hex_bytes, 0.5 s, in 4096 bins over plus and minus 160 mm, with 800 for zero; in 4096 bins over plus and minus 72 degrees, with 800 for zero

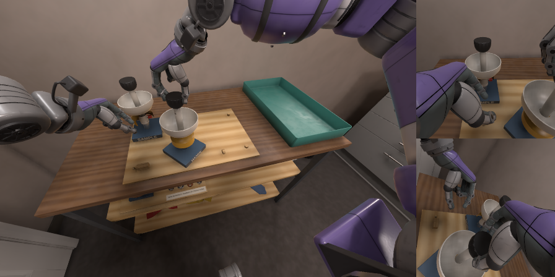R -95 200 344, 0 100 5, -93 -1 37, 43, tips 15 13 124, 24 71 125, 6 71 125, -10 43 56. L -222 266 300, 46 85 26, 49 0 -87, 16, tips 15 -25 124, 15 -69 126, 7 -44 74, -10 -40 66. Base. Head -24 47. Camera 447, 0 73 68, 100 0 0

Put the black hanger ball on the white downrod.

80080281B7FE802A2BB237EE72681A81185F817801851819800800800800800800800800800D55800800800800800800800800800800800800800800800800800
